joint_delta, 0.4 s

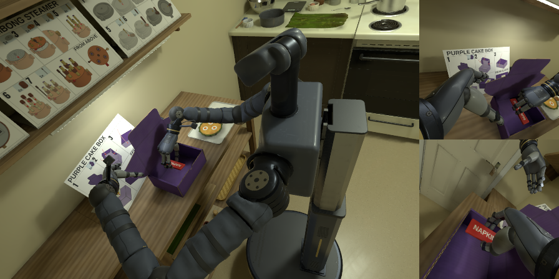R joints 42 17 -34 93 71 -78 -37, 536 -2 127, 4 23 -97, 17 96 23, 35, tips 15 21 124, 24 71 126, 6 71 125, -10 42 56, -22 42 51. L joints 72 57 -64 95 104 -48 35, 595 166 281, -13 -73 -67, -98 17 0, 96, tips 15 12 123, 21 -106 124, 4 -106 125, -13 -107 122, -28 -104 102. Torso joints 738. Base. Camera -16 562 950, 36 -62 -70, -93 -31 -20

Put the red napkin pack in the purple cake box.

R509474486483483514506485t501511498i499494499m500494499r500500500l500500500 L500500500500501500499500 B500500500
